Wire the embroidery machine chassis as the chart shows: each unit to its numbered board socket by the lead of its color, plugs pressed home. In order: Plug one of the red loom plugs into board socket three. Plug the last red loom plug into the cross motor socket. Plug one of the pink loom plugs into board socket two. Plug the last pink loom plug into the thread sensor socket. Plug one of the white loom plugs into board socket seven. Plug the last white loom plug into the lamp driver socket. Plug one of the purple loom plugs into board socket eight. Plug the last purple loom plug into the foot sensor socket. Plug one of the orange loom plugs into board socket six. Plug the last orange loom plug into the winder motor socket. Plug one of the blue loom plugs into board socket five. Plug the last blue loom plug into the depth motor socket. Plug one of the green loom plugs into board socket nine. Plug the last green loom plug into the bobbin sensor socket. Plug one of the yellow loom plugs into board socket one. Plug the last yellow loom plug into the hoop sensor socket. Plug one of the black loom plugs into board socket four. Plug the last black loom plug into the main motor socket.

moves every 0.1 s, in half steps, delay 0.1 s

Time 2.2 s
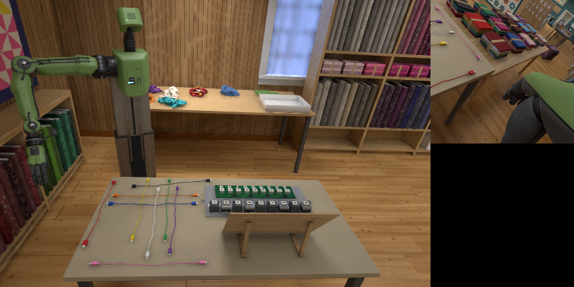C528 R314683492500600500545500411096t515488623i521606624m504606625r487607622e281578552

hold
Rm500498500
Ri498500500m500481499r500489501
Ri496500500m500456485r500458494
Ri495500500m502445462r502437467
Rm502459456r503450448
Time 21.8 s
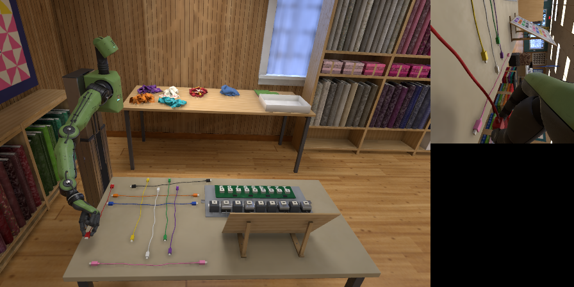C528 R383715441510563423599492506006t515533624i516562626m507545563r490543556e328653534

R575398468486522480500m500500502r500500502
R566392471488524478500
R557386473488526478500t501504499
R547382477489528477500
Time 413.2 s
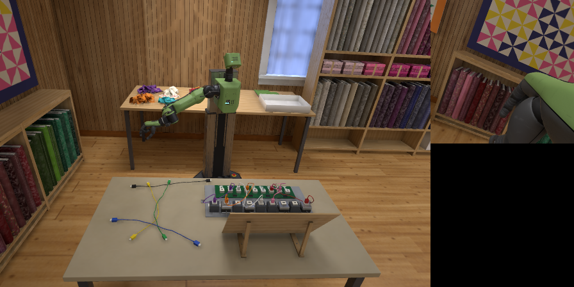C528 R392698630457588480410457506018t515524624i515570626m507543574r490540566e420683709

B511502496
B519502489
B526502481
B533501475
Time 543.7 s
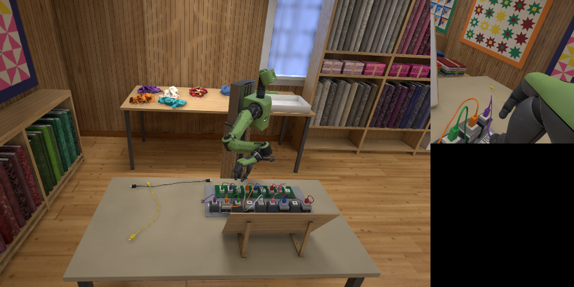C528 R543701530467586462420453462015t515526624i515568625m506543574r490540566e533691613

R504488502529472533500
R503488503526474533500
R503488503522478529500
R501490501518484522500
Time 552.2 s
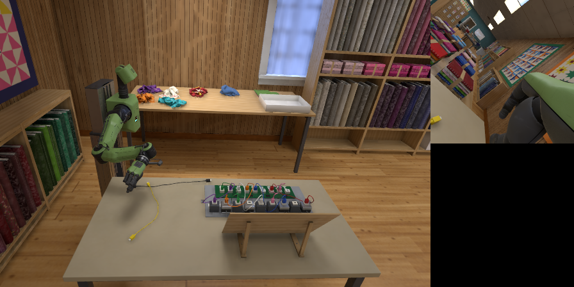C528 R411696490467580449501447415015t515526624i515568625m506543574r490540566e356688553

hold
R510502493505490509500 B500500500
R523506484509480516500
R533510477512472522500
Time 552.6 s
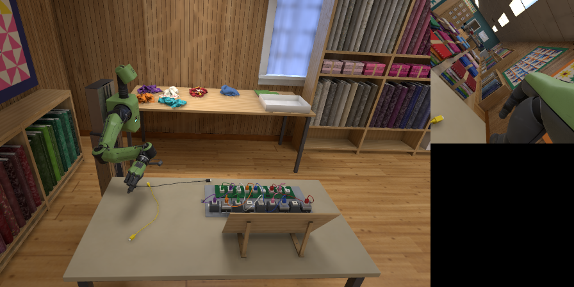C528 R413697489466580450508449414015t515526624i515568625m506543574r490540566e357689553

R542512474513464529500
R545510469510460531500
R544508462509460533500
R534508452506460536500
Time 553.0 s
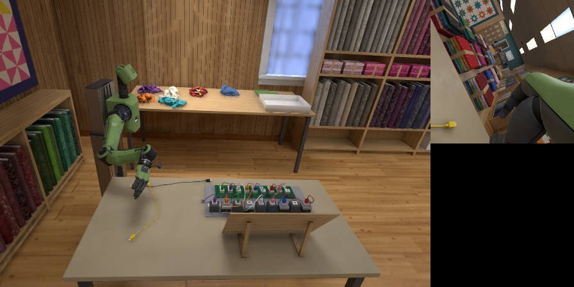C528 R421699482463577447540462417015t515526624i515568625m506543574r490540566e362693555

R524510441505462537500
R508516432503468535500
R495524428502470537500
R489546430502472537500
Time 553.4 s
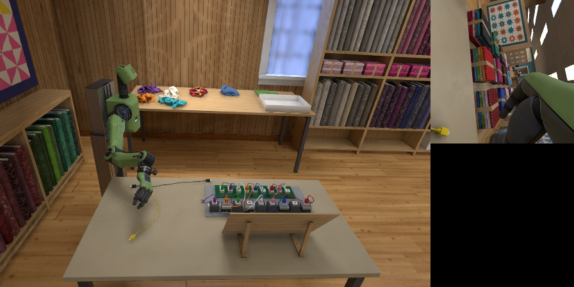C528 R425702469458568440568481430015t515526624i515568625m506543574r490540566e371693557

R488564443500474533500
R493572466501484521500
R496570487501492507500
R497544497
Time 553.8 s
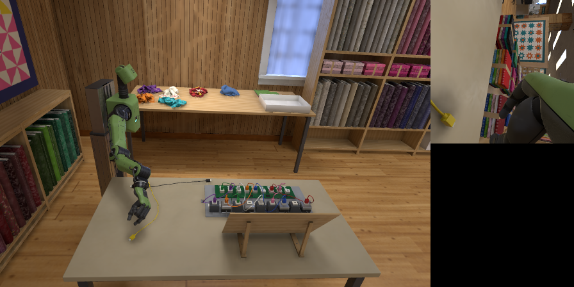C528 R423715459455560435581497441015t515526624i515568625m506543574r490540566e377693558

hold
hold
R500498503500500500500
hold
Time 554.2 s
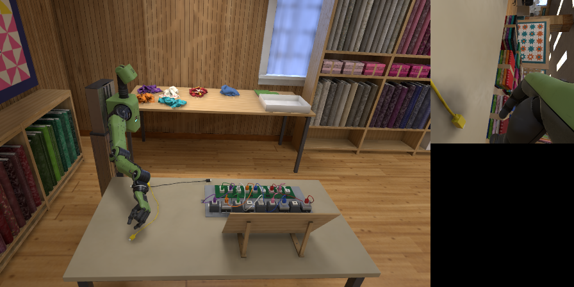C528 R422719459455560434581497442015t515526624i515568625m506543574r490540566e376694559

R500500500
hold
R500504500
R499522501501498504500
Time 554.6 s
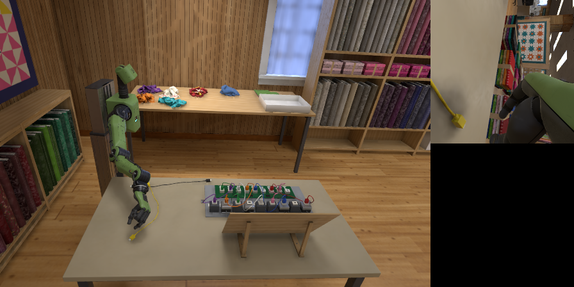C528 R422719458455560434581497442015t515526624i515568625m506543574r490540566e376694559

R497544503503496506500
R497558503503496506500
R496562501503496503500
R497552500501496501500
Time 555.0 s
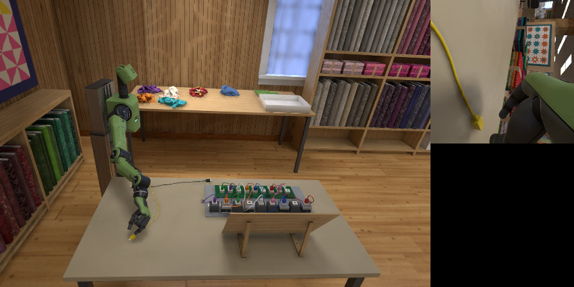C528 R422729459454560434583501444015t515526624i515568625m506543574r490540566e377697560

R499540501500496500500
R500522500
hold
hold
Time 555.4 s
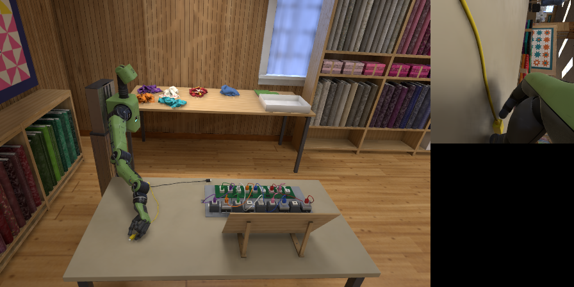C528 R421736459456560433584501446015t515526624i515568625m506543574r490540566e377699561

R501498501t500503500i500496500
Rt500504500i500495500
Ri500495500
Rt500503500i500495500
Rt500503500i501495500
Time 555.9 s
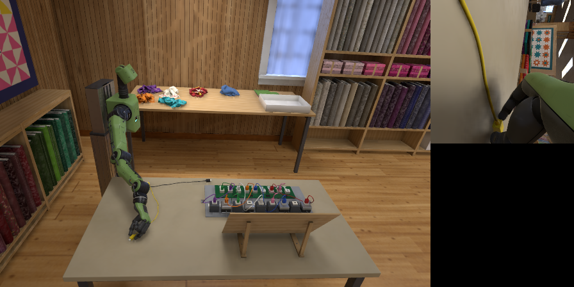C528 R421736459456560433584501446010t515529624i515564625m506543574r490540566e377699561

Rt500503500i501495500
Rt500503500i501495500
Rt500503500i500496500
Rt500503499i500495498m500500499
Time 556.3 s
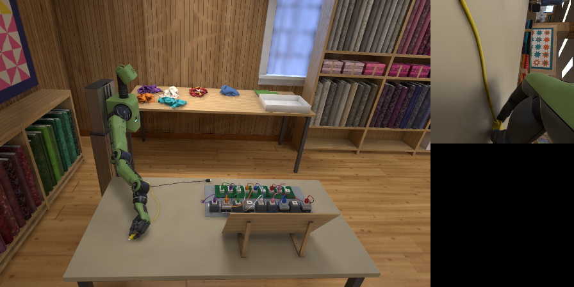C528 R421736459456560433584501446005t515532624i516559626m506543574r490540566e377699561

Rt500508497i501491496m500500497r500500497
Rt501513496i502487495
Ri502489496m500500497r500500497
Ri502489496m500500497r500500497
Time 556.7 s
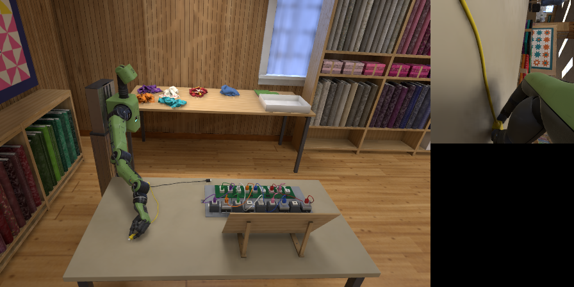C528 R421736459456560433584501446003t515532624i516557625m506544572r490540564e377699561

Ri502488496m500500497
Rm500500497r500500497
R500494500
R501468501496498504500m500500497r500501497
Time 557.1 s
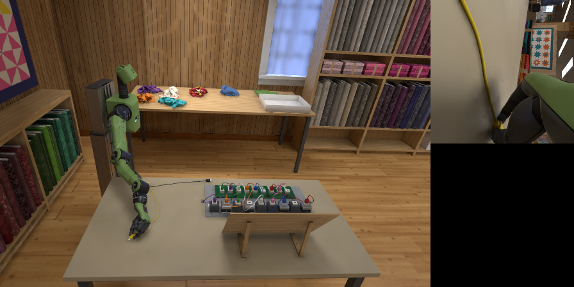C528 R421736459456560433584501446002t515533624i516557625m506544569r490540561e377699561

R503434506490498510500
R501406513485496514500m500500497r500501498
R502390520483496514500
R503380527484498512500m500501497r500501498
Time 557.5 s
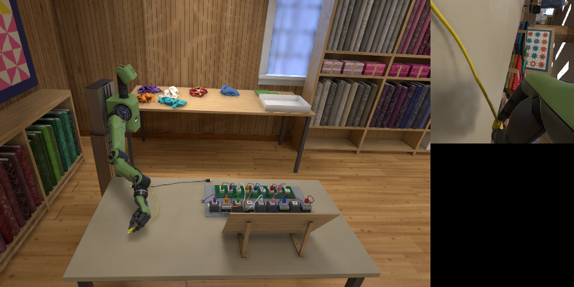C528 R422723460454553429585503447003t515533624i516557625m507544566r490542558e373698559

R500376533483498511500
R497378541483500511500
R497382549484500509500
R497384558483498508500
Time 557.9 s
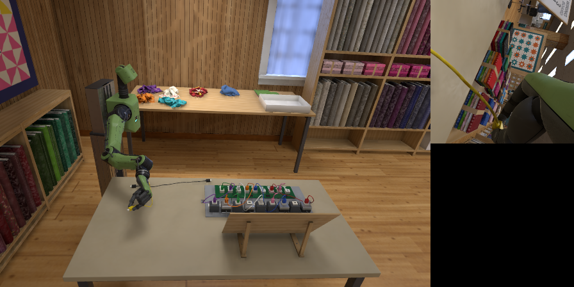C528 R422693468451537421585503448003t515533624i516557625m507545563r490542556e365691555

R495390565481498507500
R494394572481498507500
R492398579483496505500
R492404585481496504500
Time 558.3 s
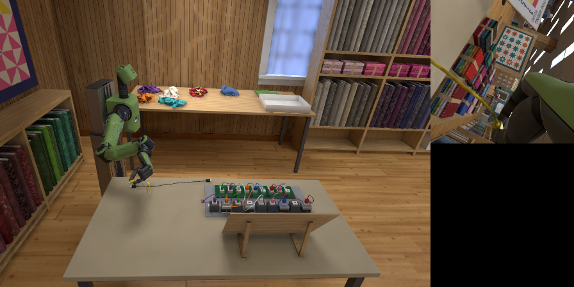C528 R421671480451525416586500450003t515533624i516557625m507545563r490542556e361686553

R492408590480494502500
R491414596480490502500
R489418599479488501500
R486422601476486498500
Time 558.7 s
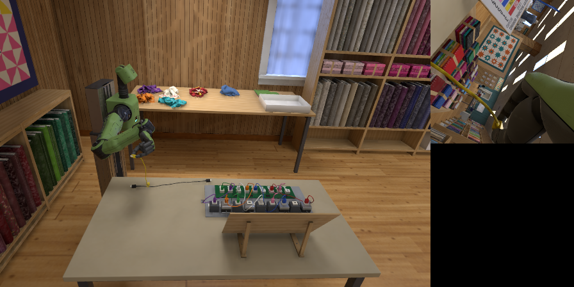C528 R420651500456511411589496455003t515533624i516557625m507545563r490542556e357679551

R484424603475484496500
R483422601472480493500
R481420597469478491500
R482412591466476488500
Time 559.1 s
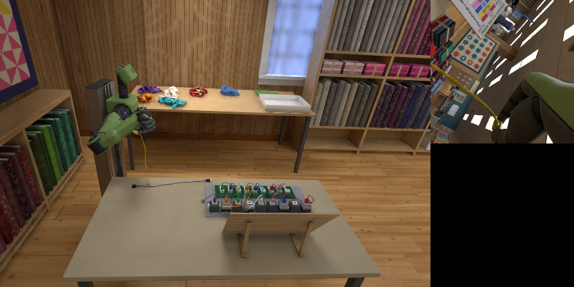C528 R418633522467494406594486469003t515533624i516557625m507545563r490542556e353672550

R482406583467474485500
R481400570465474483500
R483400557465478483500
R483412543471482486500
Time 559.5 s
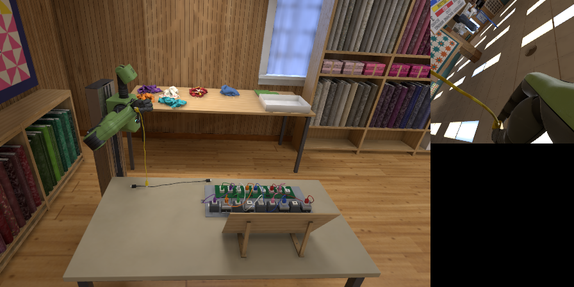C528 R414610542485471406595469495003t515533624i516557625m507545563r490542556e347663551

R483428535476486489500
R492458518486492494500
R497484506
hold
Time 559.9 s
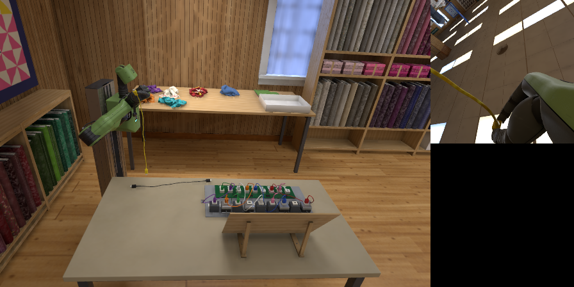C528 R411597548491458410593463507003t515533624i516557625m507545563r490542556e345660551

hold
hold
hold
hold
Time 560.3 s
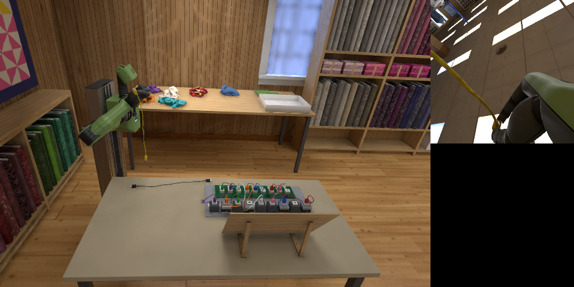C528 R411597548490458410593463508003t515533624i516557625m507545563r490542556e345660551

hold
hold
hold
hold
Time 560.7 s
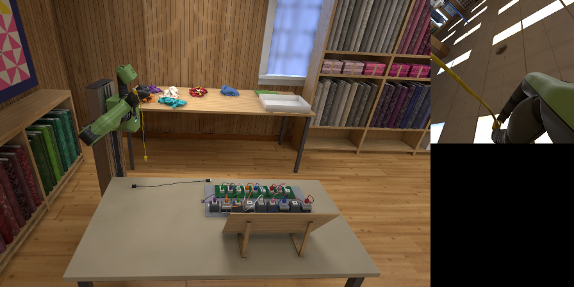C528 R411597548490458410593463508003t515533624i516557625m507545563r490542556e344660551

hold
hold
hold
hold
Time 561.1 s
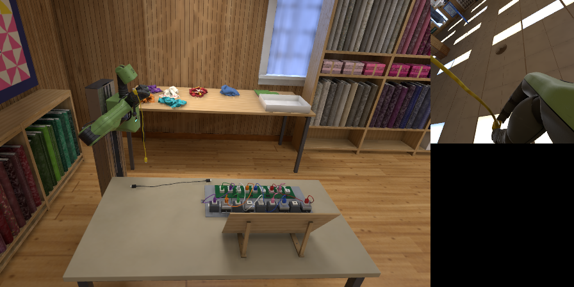C528 R411597548490458410593463507003t515533624i516557625m507545563r490542556e344660551

hold
hold
hold
hold
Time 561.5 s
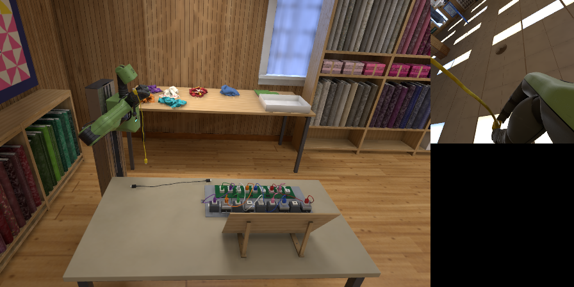C528 R411597548490458410593463507003t515533624i516557625m507545563r490542556e344660551

hold
R501492501e496486501
R501478501e496472501
R499464501e497462500
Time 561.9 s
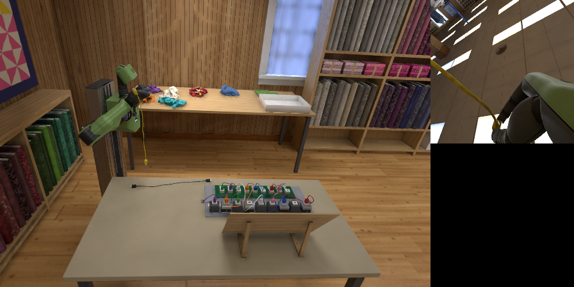C528 R411596548491458410593463508003t515533624i516557625m507545563r490542556e344659551

R499452501e496456501
R500442503e489444502
R500444503e489444502
R500450503e496450501
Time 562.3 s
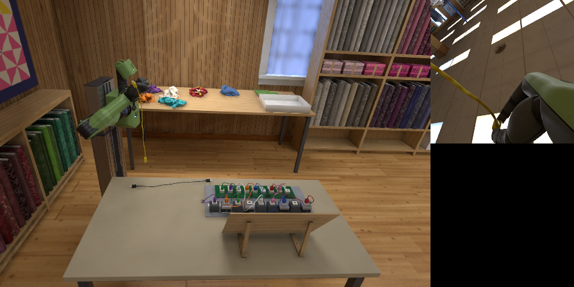C528 R411586547490457410592462508003t515533624i516557625m507545563r490542556e343649551

R503454503e500456500
R503452503e497452500
R500452503503500500500e497454500
R500452503e500456500
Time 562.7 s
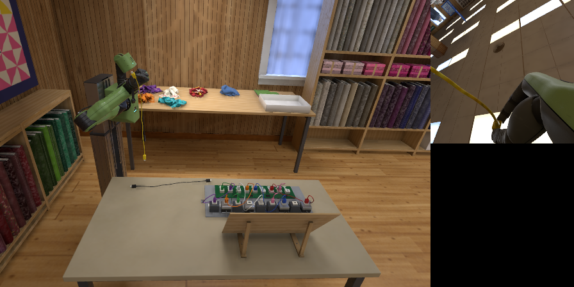C528 R411576548491457410592462508003t515533624i516557625m507545563r490542556e342638551

R500458503e507464499
R501468501e511470498
R501482501e507482499
hold
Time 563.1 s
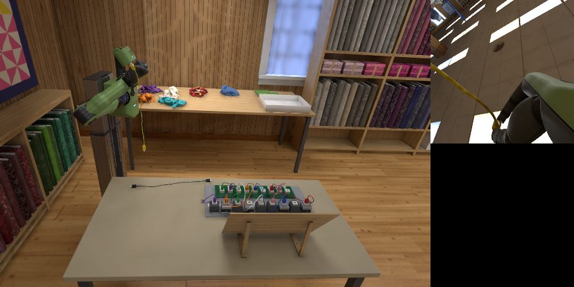C528 R411567548491458410592462508003t515533624i516557625m507545563r490542556e344630551

hold
hold
hold
hold
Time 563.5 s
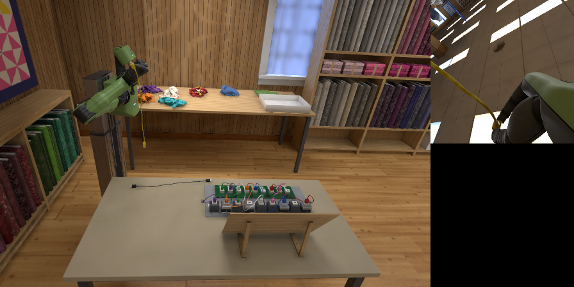C528 R411567548490458410592462508003t515533624i516557625m507545563r490542556e344629551

hold
hold
hold
hold
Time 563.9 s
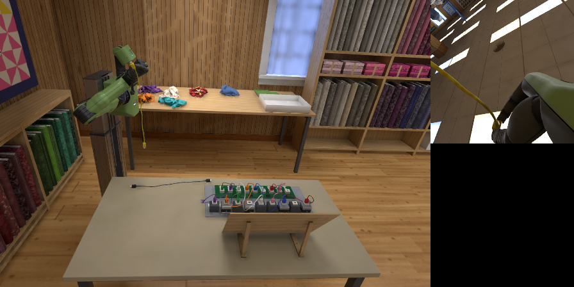C528 R411567548490458410592462508003t515533624i516557625m507545563r490542556e344629551

hold
hold
hold
hold
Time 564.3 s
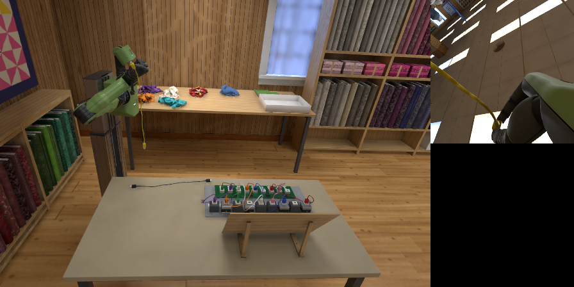C528 R411567548490458410592462508003t515533624i516557625m507545563r490542556e344629551

hold
hold
hold
B500500501
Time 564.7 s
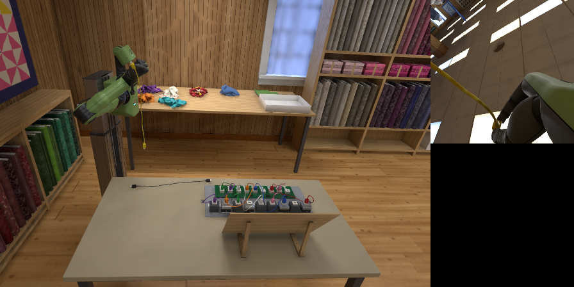C528 R411567548490458410592462508003t515533624i516557625m507545563r490542556e344629551

B501500508
B504500521
R504500502 B507500536
B509500548
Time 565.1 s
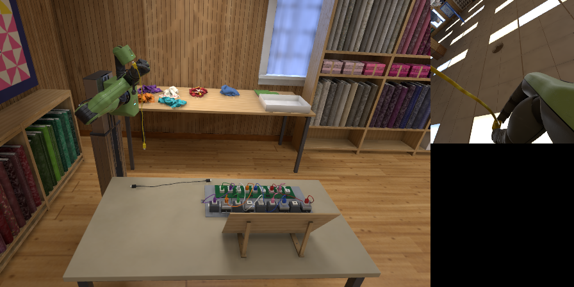C528 R415567550493458409592462510003t515533624i516557625m507545563r490542556e348630551

R507500504 B510501558
B512501566
R500500503 B513501570
B513501573
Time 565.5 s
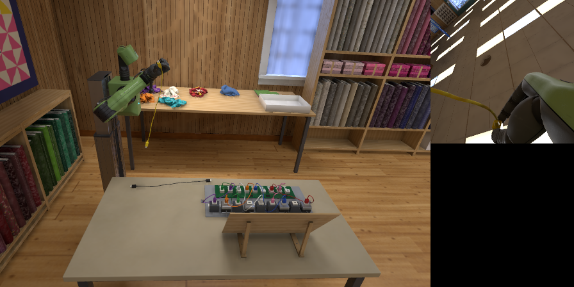C528 R441567565508458410589462526003t515533624i516557625m507545563r490542556e372626555

B513501573
B513501570
B512501564
B510501555
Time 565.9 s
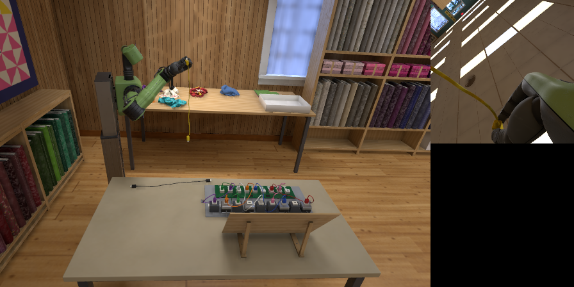C528 R469567591528458414581462544003t515533624i516557625m507545563r490542556e404626566

B508501544
R496498498 B506500532
B503500518
R497498497 B502500506
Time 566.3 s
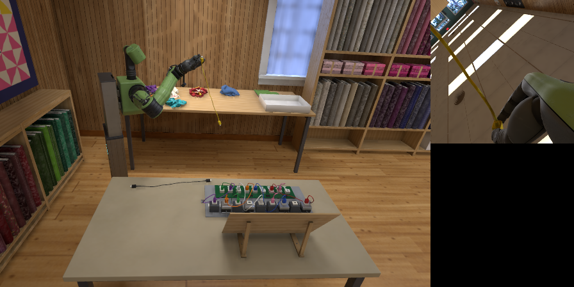C528 R484567611540458418574462555003t515533624i516557625m507545563r490542556e422626577

R496498496 B506500501
B513500500
B522500500
B530500500
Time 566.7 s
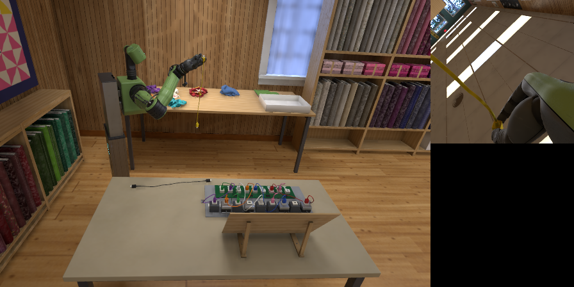C528 R486567613541458419573462556003t515533624i516557625m507545563r490542556e428629580

B537500500
B544500501
B550500502
B556500502
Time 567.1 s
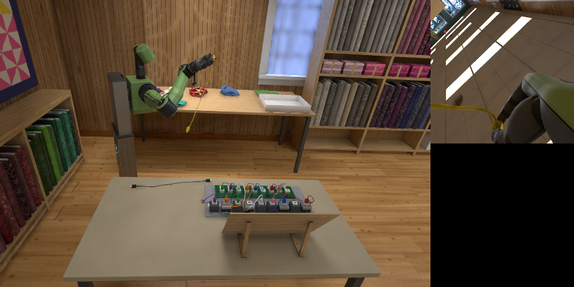C528 R503567622541458419573462557003t515533624i516557625m507545563r490542556e448629590

B560500502
B564500502
B568500503
B570500503
